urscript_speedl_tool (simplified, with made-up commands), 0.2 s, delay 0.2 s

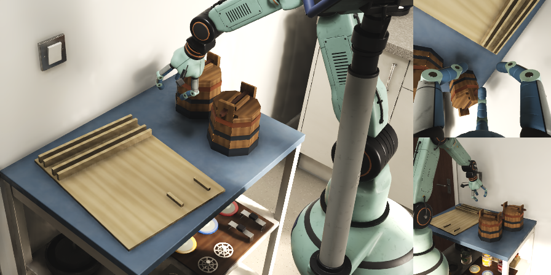R -27 857 1343, -32 91 27, -68 -42 60, 60, tips 0 -38 147, 33 19 147, -33 19 147. Base. Camera 1079, 5 61 79, 100 -7 0

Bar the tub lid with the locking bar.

speedl(in_tool([0.002, 0.000, -0.002, -0.02, 0.00, 0.01]), a=5)
rq_move(147)
set_thumb([0.000, 0.000, 0.000])
set_index([0.000, 0.000, 0.000])
set_middle([0.000, 0.000, 0.000])
set_base([0.000, 0.000, 0.00])
